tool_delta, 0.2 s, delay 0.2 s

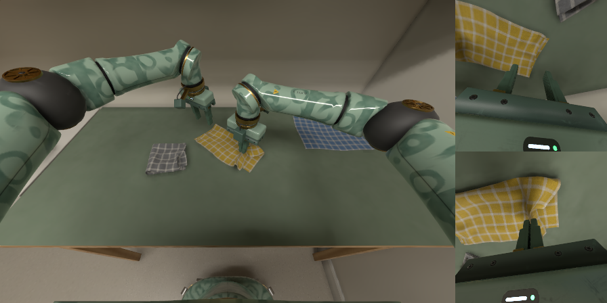R 54 406 351, -1 100 0, 81 1 -59, 2. L -90 362 465, 10 99 10, -81 2 59, 50. Base. Head 0 50. Camera 1254, 0 77 64, 100 0 0

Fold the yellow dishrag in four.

R500499497499500500498 L500500500 B500500500
